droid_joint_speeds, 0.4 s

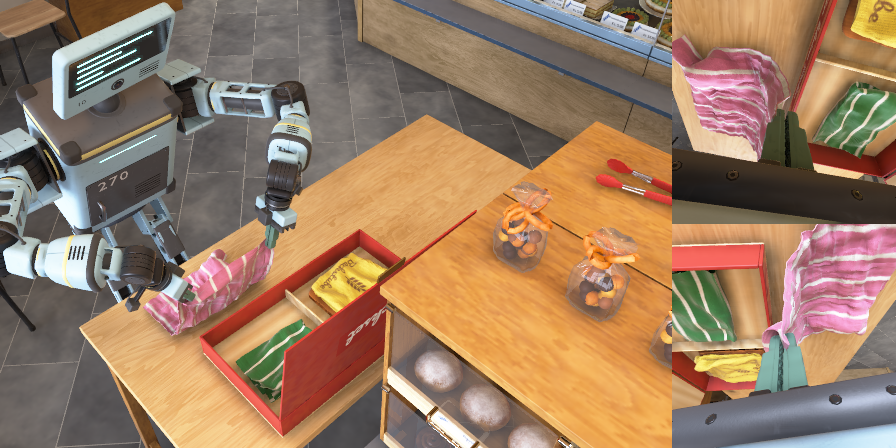R joints 125 34 -104 84 -58 65 120, 564 -114 206, -3 46 -89, -98 -19 -6, 2. L joints 122 34 -98 84 109 -78 -42, 562 144 206, -3 -27 -96, 100 -1 -3, 2. Torso joints 436. Base. Camera 1583 -533 1433, -54 48 -69, 68 73 -2

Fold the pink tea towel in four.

[-0.09, -0.27, 0.09, -0.64, 0.14, 0.27, -0.32, 1.00, -0.06, -0.30, 0.07, -0.67, 0.08, -0.21, -0.33, 1.00, 0.000, 0.000, 0.000, 0.000]
